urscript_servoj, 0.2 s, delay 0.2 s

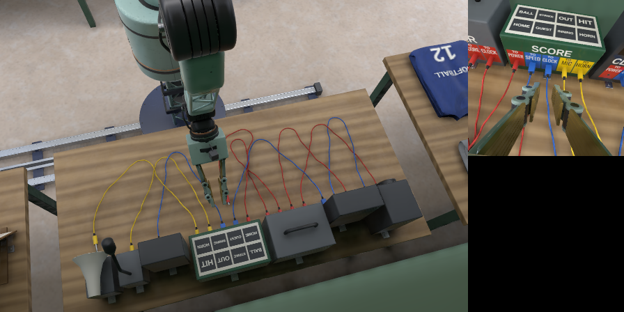R joints 88 61 138 2 -59 1, 50 -701 95, 0 -65 -76, -100 0 0, 26. Torso joints 286. Base. Camera -7 -1044 1302, 12 37 -92, 97 -25 2
servoj([1.5289, 1.0579, 2.4049, 0.0320, -1.0251, 0.0111])
rq_move(217)
set_torso([0.286])
set_base([0.000, 0.000, 0.0000])

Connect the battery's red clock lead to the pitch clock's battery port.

servoj([1.4388, 1.1057, 2.4389, 0.0945, -1.1049, 0.0526])
set_base([0.000, 0.000, -0.0001])
